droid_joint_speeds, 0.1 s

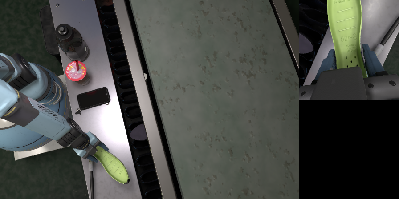R joints 68 14 11 145 8 -11 -10, 417 -401 127, 29 -44 -85, -83 -56 0, 56. Camera 625 -441 1277, 5 19 -98, 97 -25 0

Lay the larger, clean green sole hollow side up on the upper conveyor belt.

[0.11, -0.58, 0.06, -0.14, -0.05, 0.72, 0.07, 0.45]
